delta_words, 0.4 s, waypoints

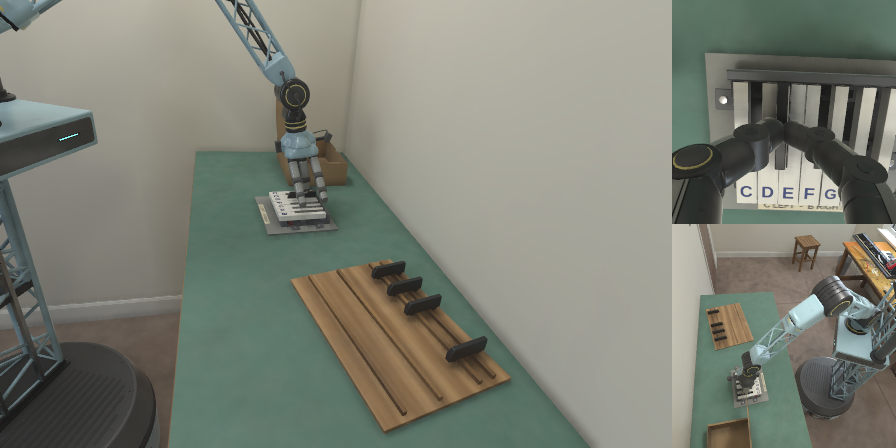R -52 479 1119, 17 98 6, 31 1 -95, 0, tips 0 -11 175, 30 123 159, 0 7 177, -30 118 163. Base. Camera 555, 5 47 88, 100 -10 0

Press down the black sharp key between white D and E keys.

R down 12 near 1t500525486i500487510m500464477r500492506 B500500500
